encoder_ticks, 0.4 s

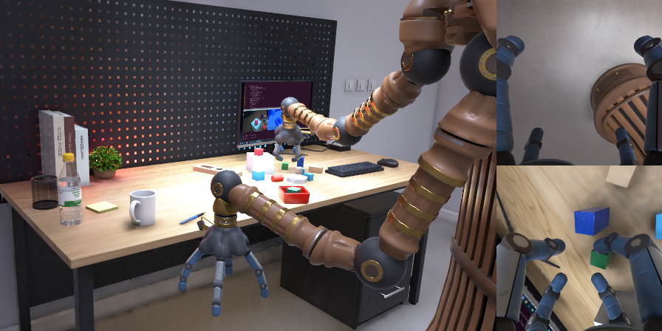R joints 67 51 -12 51 -8 -74 -101, 443 -1087 823, -1 -53 -85, 72 59 -37, 64, tips 0 -42 179, 42 0 179, 0 42 179, -42 0 179. L joints -27 16 -2 92 0 -108 118, 586 -28 668, 0 0 -100, 0 -100 0, 195, tips 0 110 179, 110 0 179, 0 -110 179, -110 0 179. Torso joints 303. Camera 434 1102 1279, 9 -97 -23, -99 -10 5
2815,2624,1916,2631,1956,1206,894,64,0,-42,179,42,0,179,0,42,179,-42,0,179,1745,2233,2031,3094,2053,818,3394,195,0,110,179,110,0,179,0,-110,179,-110,0,179,303

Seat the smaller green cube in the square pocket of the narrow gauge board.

2804,2644,1916,2570,1942,1243,931,64,0,-42,179,42,0,179,0,42,179,-42,0,179,1745,2233,2031,3094,2053,818,3394,195,0,110,179,110,0,179,0,-110,179,-110,0,179,303
